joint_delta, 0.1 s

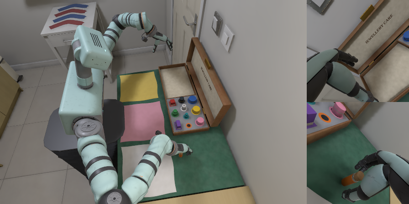R joints 98 95 -95 134 -149 63 -117, 493 -281 39, 0 0 -100, 100 0 0, 51, tips 12 8 105, 18 71 105, 3 71 105. L joints 93 88 -38 123 122 -113 96, 494 248 263, 0 0 -100, -100 0 0, 81, tips 13 10 103, 18 -89 104, 3 -90 105. Torso joints 128. Base. Camera 374 -582 883, 3 60 -80, 99 -13 -7

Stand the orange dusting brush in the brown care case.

R500499500499500500500498t500502500i500498500m500498500
